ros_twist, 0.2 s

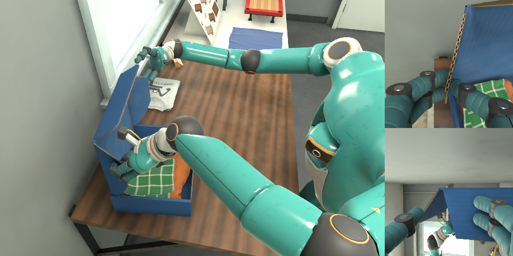R 694 -187 292, 38 91 16, 6 15 -99, 60, tips 0 -39 145, 12 38 147, -12 38 146. L 666 169 266, 69 -15 -71, -20 -98 0, 0, tips 0 7 144, 12 -5 146, -12 -8 146. Base. Camera 465 564 825, 5 -69 -72, -100 -8 1

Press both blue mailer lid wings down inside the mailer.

right_twist: {linear: {x: -0.021, y: 0.031, z: -0.001}, angular: {x: -0.01, y: 0.00, z: -0.08}}
right_gripper: {position: 0.060}
right_thumb: {thumb_x: 0.000, thumb_y: 0.000, thumb_z: 0.000}
right_index: {index_x: 0.000, index_y: 0.000, index_z: 0.000}
right_middle: {middle_x: 0.000, middle_y: 0.000, middle_z: 0.000}
left_twist: {linear: {x: -0.014, y: -0.036, z: -0.004}, angular: {x: 0.01, y: 0.01, z: 0.17}}
left_gripper: {position: 0.000}
left_thumb: {thumb_x: 0.000, thumb_y: 0.000, thumb_z: 0.000}
left_index: {index_x: 0.000, index_y: 0.000, index_z: 0.000}
left_middle: {middle_x: 0.000, middle_y: 0.000, middle_z: 0.000}
cmd_vel: {linear: {x: 0.000, y: 0.000}, angular: {z: 0.00}}
